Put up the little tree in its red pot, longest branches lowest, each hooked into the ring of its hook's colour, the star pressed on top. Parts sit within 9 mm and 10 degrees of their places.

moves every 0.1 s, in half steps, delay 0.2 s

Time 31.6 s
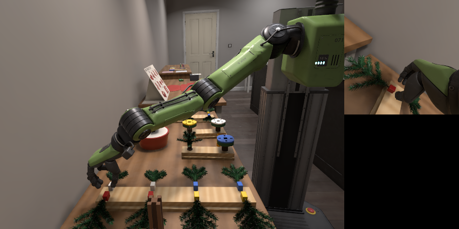C519 R443594367495600508401494509026t515526624i523567625m506568625r490540566e524540412

hold
R501516492496498498500
R501532483492496497500
R502538485493496495500
R501532492495498497500t500505500i500497500m500496500
R499518498i500496500m500495500
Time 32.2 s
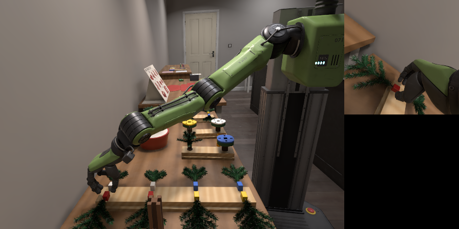C519 R443598365497600505400496508026t515526624i523567625m506568625r490540566e525540410

R500506500498500501500t500505500m500495500
Rt500504500i500496500m500495500
Rt500504500i500496500m500495500
Rt500504500i500496500m500495500
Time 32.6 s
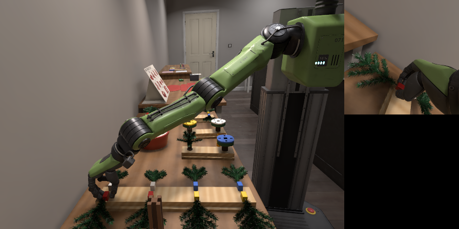C519 R443601365497600503400497507017t515531624i523563625m506563625r490540566e525539408

Rt500504500i500496500m500501500
Rt500503499i500499500m500498499
Rt501511496i499496498m499494497r500500498
Rt501517494i499492497m499489496r500500497
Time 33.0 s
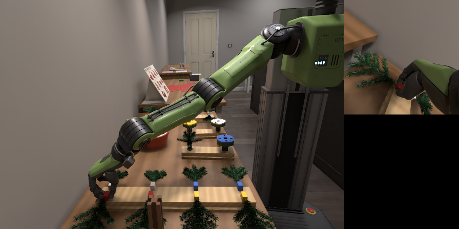C519 R443601365497600503400497507012t515534625i524560626m507561626r490540566e525539408

R500498500t502519493i499491497m499489496
R500488500i499491497m500489495r500500497
R502478499503500500500r500500497
R502474499503502500500i498491497
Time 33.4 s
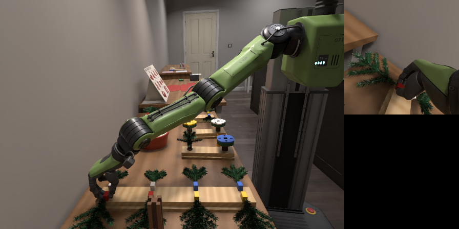C519 R443601365497600503400497507009t515536624i524560625m506559626r490540563e525539408

R500472500r500501497
R499468498501502502500
R495462497501500504500
R481454503499496511500r500501497
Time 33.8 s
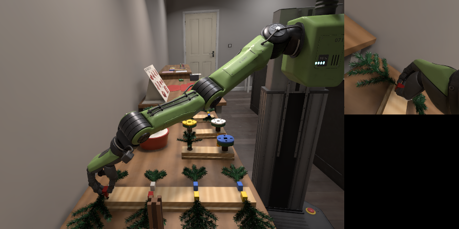C519 R443596364497600505400496508009t516535624i523560625m507559625r490541560e525539409

R465446509497492521500
R450438512492484534500
R441428509490476543500r500501499
R446422505490470546500
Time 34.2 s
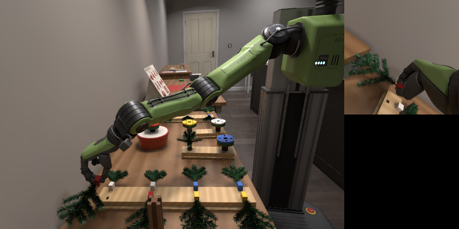C519 R437585365485599503401485504009t516535624i523560625m507559625r490542557e523539413

R456416499490466546500
R472416493491460545500
R484416488494456542500
R498418486498454537500
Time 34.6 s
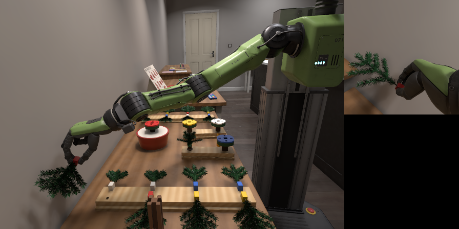C519 R425568366455589490413454485009t516535624i523559625m507559625r490543556e519538428

R510420481502452533500
R526428475507448529500
R539436468511446525500
R552450462514446519500
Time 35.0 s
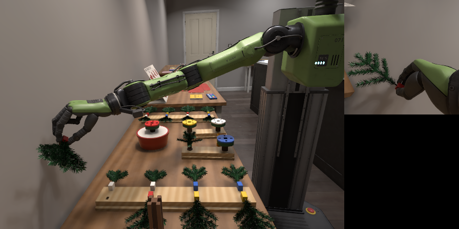C519 R425551361440575471437434458009t516535624i523559625m507559625r490543556e514529444

R564462457518446514500
R575478455521446508500
R582490457522448504500
R585502463524452500500
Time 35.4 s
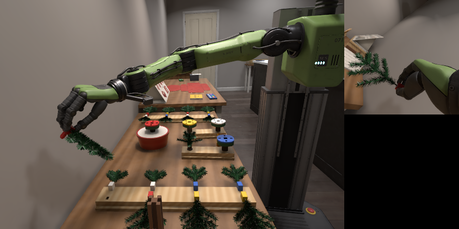C519 R437541353445571457468434432009t516535624i523559625m507559625r490543556e510513451

R583510470521456497500
R582520475523458496500
R581524480523462493500
R579526484525464492500
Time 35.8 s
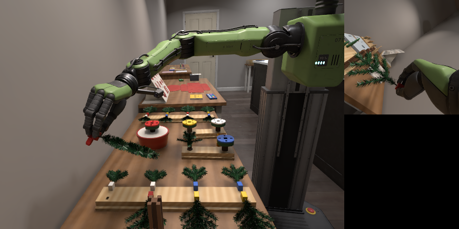C519 R455543345460579453495447416009t516535624i523559625m507559625r490543556e508498449

R576528489525468492500
R565526496520472493500
R552522499516478494500
R528512502509488495500
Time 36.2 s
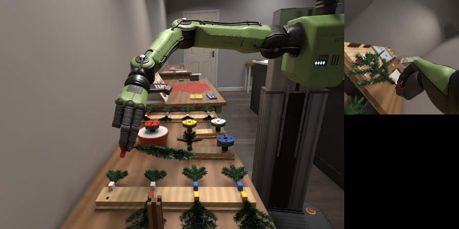C519 R472549342476588459515462409009t516535624i523559625m507559625r490543556e509488443

R508504501
R500500500
hold
Rt500519493m498491496
B500500493
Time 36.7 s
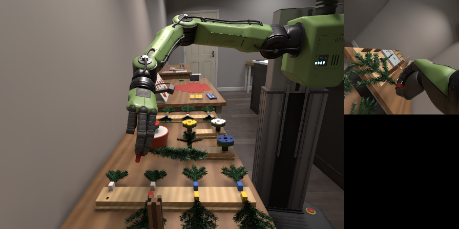C519 R477551342481591463521466408009t516535624i523559625m507559625r490543556e509485441

B500500482
B500500467
R497500503 B500500455
B500500444
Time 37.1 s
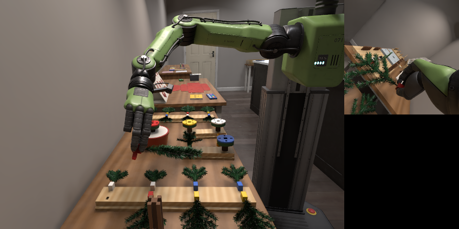C519 R474551347480591463517466407009t515536624i523560625m505559625r490543556e509485443

R498498501 B500500435
B500500428
R500498503 B500500423
B500500421
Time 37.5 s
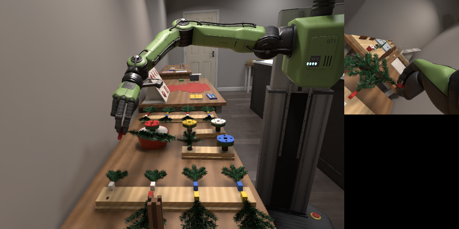C519 R458552377474591467502466406009t515536624i523559625m505559625r490543556e509486463

B500500422
B500500425
B500500430
B500500437
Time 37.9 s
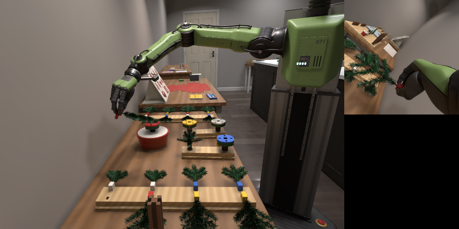C519 R446552420467591473480466408009t515536624i523559625m505559625r490543556e516486492

B500500447
R502500496 B500500459
B500500471
B500500484
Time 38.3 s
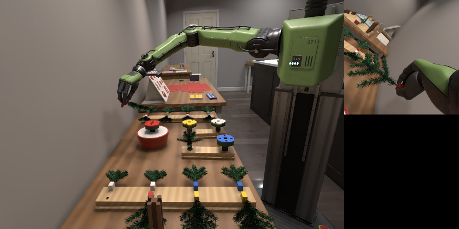C519 R444551454463591479465466413009t515536624i523559625m505559625r490543556e526486514

R502498496
hold
hold
hold
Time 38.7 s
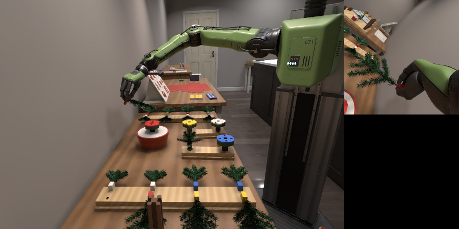C519 R445551461462591481461466414009t515536624i523559625m505559625r490543556e529486520

hold
R516510491503492495500
R532524482508486488500
R547534477513478481500
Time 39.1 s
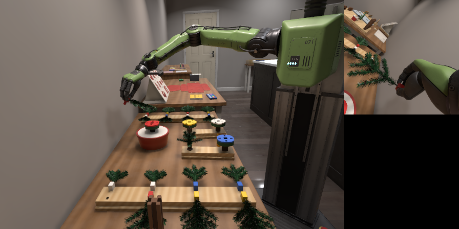C519 R445552461463591481461466414009t515536624i523559625m505559625r490543556e529486520

R558538478513474475500
R569542479515472471500
R576546484516470467500
R573542492515472468500
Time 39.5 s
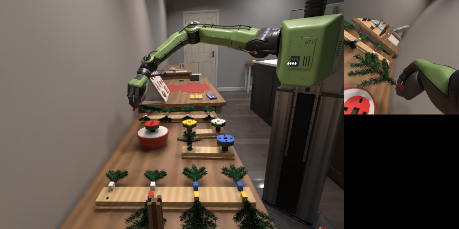C519 R456559456479597484472479406009t515536624i523559625m505559625r490543556e527482515

R564536503512476471500
R549528510509482476500
R536520514505486482500
R519510510504492489500
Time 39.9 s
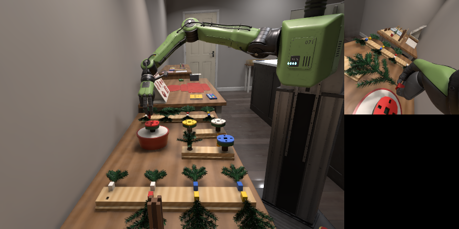C519 R471568455503600492488493401009t515536624i523559625m505559625r490543556e523480508

hold
hold
hold
hold
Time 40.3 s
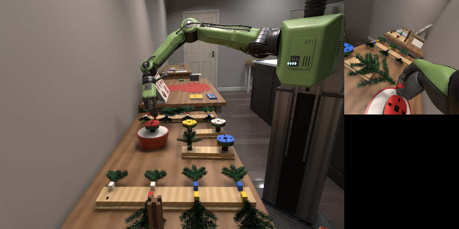C519 R475570457510599495492496400009t515536624i523560625m505559625r490543556e522480506

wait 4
R500500500
hold
hold
R500508521500500497500
R502518538500500494500
R503526540
R504526526500500500500
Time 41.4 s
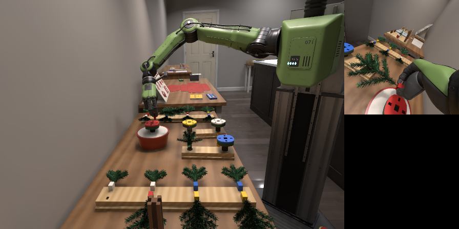C519 R475570459510599495492496400009t515536624i523560625m505559625r490543556e522481507

R505520512501500502500
R504512502503500503500
R502512499503502503500
R502514499501502504500t501518493i499490496m501491496
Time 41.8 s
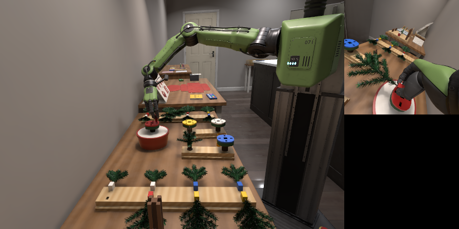C519 R476575465511599495492496400009t515536624i523560625m505559625r490543556e523484509

hold
hold
hold
R502506499501502502500
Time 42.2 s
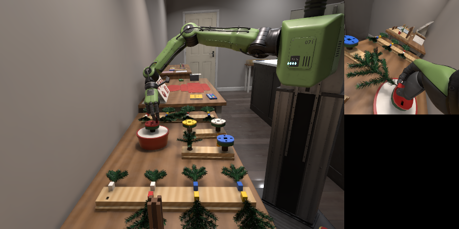C519 R476578465509600496491497400009t515535624i524559625m507559625r490543556e523485510

R502512499501502504500
R503512500
R501508502500502503500
R500506500
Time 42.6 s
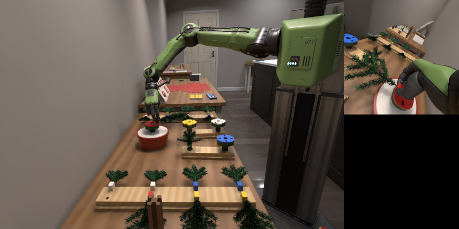C519 R476579465508600496490497401009t515535624i524559625m507559625r490543556e523485510

R502502499501500502500t501514495i498494498m499493498
Rt500505498i499498499m500498499
Rt500499500i500501500m500501500
R500500500t500498500i501502500m500502500
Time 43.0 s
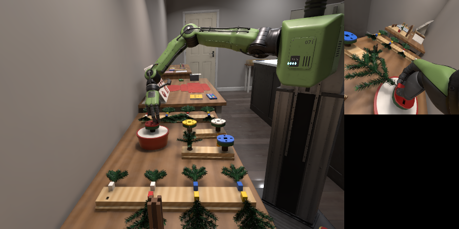C519 R476580465506600496489497401009t515535624i524559625m507559625r490543556e523486510

Rt500497500i501503500m500503500
Rt500496500i500504500m500504500
Rt500495500i500505500m500505499r500498504
Rr500497506
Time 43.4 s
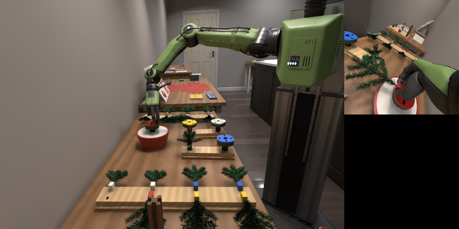C519 R476580465506600497489497401014t515533624i524561625m507562626r490543556e523486510

Rm499502500r500498508
hold
R500498500r500500504
R500490500497498497500
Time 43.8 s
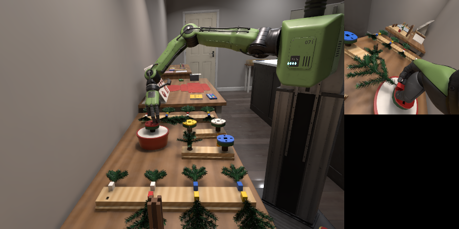C519 R476580465506600497489497401023t515528624i524566625m507566625r490540562e523486510

R500482500496498495500
R500478500496498495500
R497476500498498494500t500498501i499501501m500501500
R490466504496500493500
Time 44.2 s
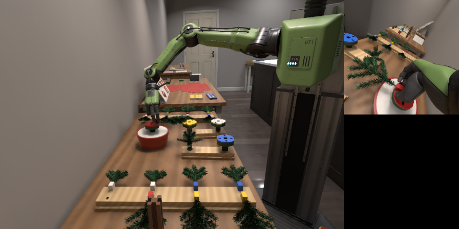C519 R476579465508600495490496401024t515528624i524566625m506567625r490540565e523486510

R478458506498504494500t500499500
R460452512500514497500
R447450515501522502500
R445454516501524502500
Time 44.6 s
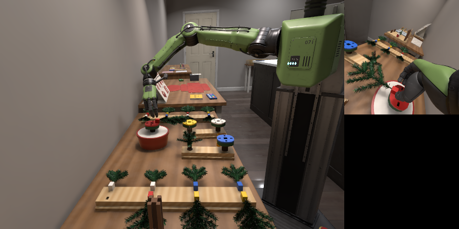C519 R474572465512599493490494401026t514526625i523567626m506567625r490540566e523484510

R454464514503522503500
R471480507
R489492502
R498498501500502500500
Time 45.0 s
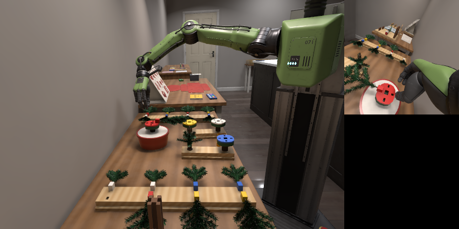C519 R463563469510599492474495403026t515527624i523567626m506567625r490540566e523482509

R500500500
hold
B500500499
B500500489
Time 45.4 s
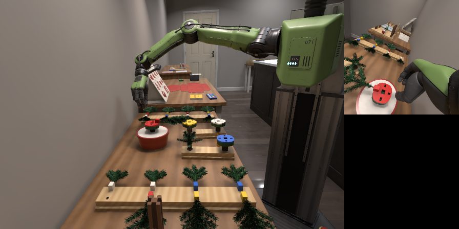C519 R462562469510599492472495404026t515526624i523567626m506567625r490540566e523482508

B500500472
R501500504 B500500454
B500500441
B500500437
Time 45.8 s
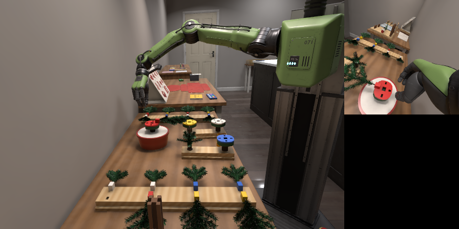C519 R462562474509599492469496405026t515527624i523567626m506568625r490540566e525481512

R501500502 B500500441
B500500453
R500500497 B500500470
R499498496 B500500488
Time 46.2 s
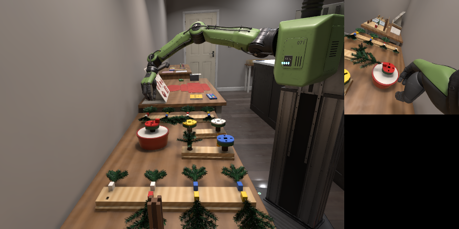C519 R469562505508599490453495412026t515526624i523567626m506568625r490540566e537482531

R499498493
hold
hold
R501500502
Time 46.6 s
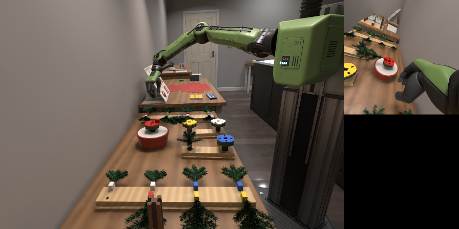C519 R473562514507599490448495415026t515526624i523567626m506568625r490540566e542482536

hold
hold
hold
R500504500
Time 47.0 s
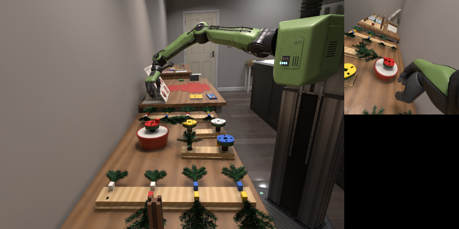C519 R472562513507599490448495414026t515526624i523567626m506568625r490540566e542482536

R500516500e500518500
R500534500e500534500
R499548498e500546500
R499556498e500548500
R500554500e500548500
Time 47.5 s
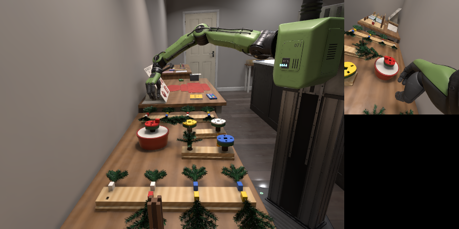C519 R473565513507599490448495414026t515526624i523567626m506568625r490540566e542485536

R500548500e500546500
R499548498e500546500
R499548498e500546500
R497546500e500546500
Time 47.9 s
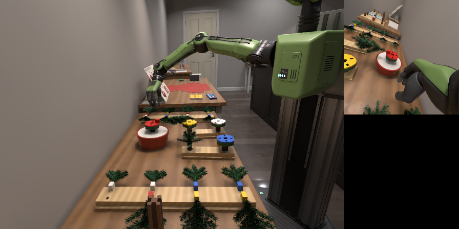C519 R473577514507599490448495415026t515526624i523567626m506568625r490540566e542495536

R498542501e500544500
R497532500e499540498
R499516498
hold
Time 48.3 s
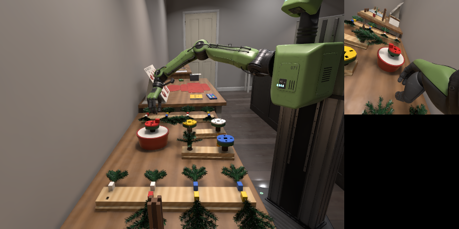C519 R473586514507599490448495415026t515526624i523567626m506568625r490540566e542505536

hold
hold
hold
R490504516502512499500
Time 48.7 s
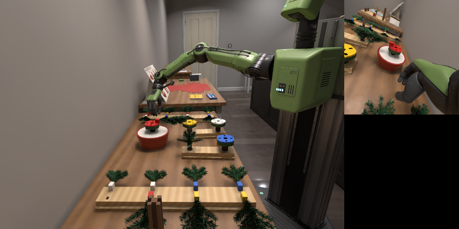C519 R472588513507599490448495414026t515526624i523567626m506568625r490540566e542508536

R481506533503524497500
R471508549503536497500
R466510559503544497500
R463510570503552497500
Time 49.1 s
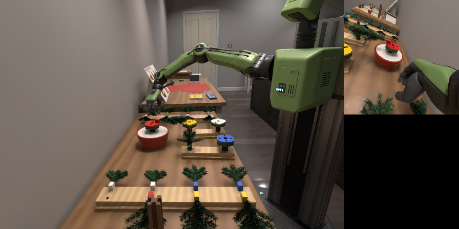C519 R471589517507599490441497419026t515526624i523567626m506568625r490540566e542509536

R461508577503556497500
R462506581503556500500
R465502584501556504500
R469500586500556506500
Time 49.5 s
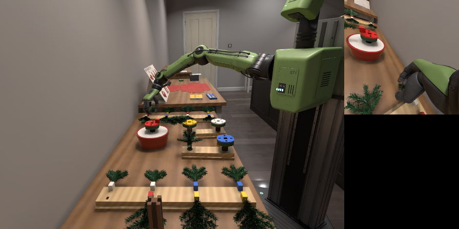C519 R463591531506599490417500445026t515526624i523567626m506568625r490540566e542512537

R472500583500554506500
R477502574500548506500
R483504560500540506500
R490512540500530506500
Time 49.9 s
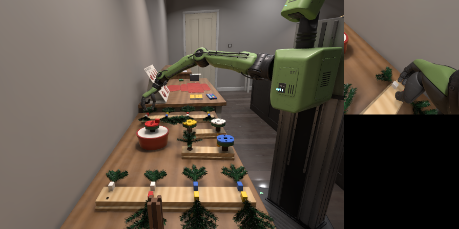C519 R457591548499599488402497482026t515526624i523567626m506568625r490540566e543515539

R496516522500522506500
R499514508500512503500
hold
hold
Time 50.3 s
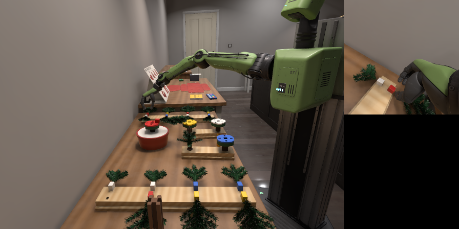C519 R454593558492599488400493506026t515526624i523567626m506568625r490540566e543517540

hold
hold
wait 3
R498506489
R497514479502500499500
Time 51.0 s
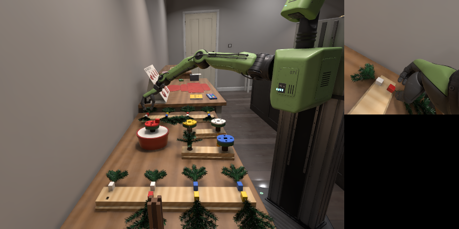C519 R454594558492599489401493508026t515526624i523567626m506568625r490540566e543517540

R496524474503502500500
R497528479505504503500
R499528487507504502500
R500522494506504500500t500504500i500494500m500496500
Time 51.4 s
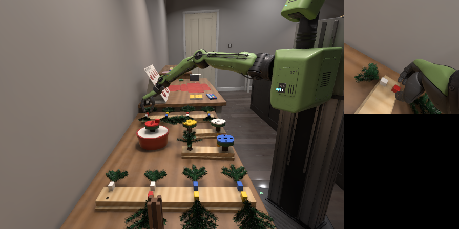C519 R453598554492599490401493509026t515526624i523567626m506568625r490540566e542517539

R500512497t500505500m500495500
Ri500493499m500495500
R500500500500500500500t500504500i500493499m500495500
Rt500504500i500498500m500495500
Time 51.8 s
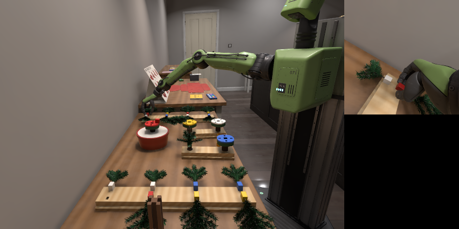C519 R453601553491599494401492511018t515530624i523562626m506564625r490540566e541517537

Rt500504500m500495500
Rt500504500m500499500
Rt501506498i499495498m500497498
Rt502513495i499491497m499493496r500500497
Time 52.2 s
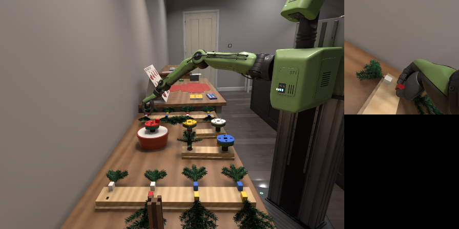C519 R453601553491599494401492511012t515533625i524560626m507560626r490540566e541517537

Rt502518493i498488496m499489495
R500498500
R500492500497498500500r500500497
R500484503497496500500
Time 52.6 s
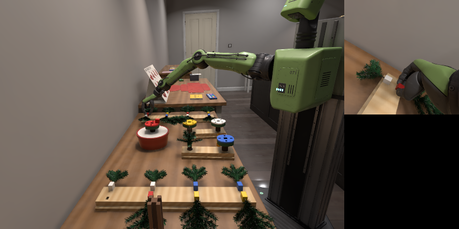C519 R453601553491599494401492511009t515535624i523559625m506559625r490540563e541517537

R500482503494496500500r500500497
R498482501494496500500
R498482501496496498500t502518493r500501497
R500478503495496497500
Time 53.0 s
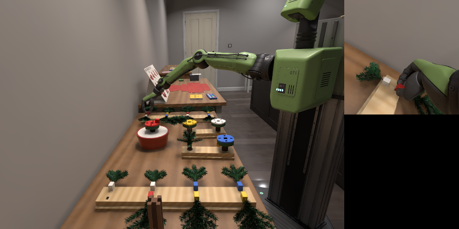C519 R453599553491599491401492509009t515534624i523558625m506558625r490540560e542517538

R501470502493494495500
R506468500495488494500r500501498
R521478484496472490500
R535492461496458490500
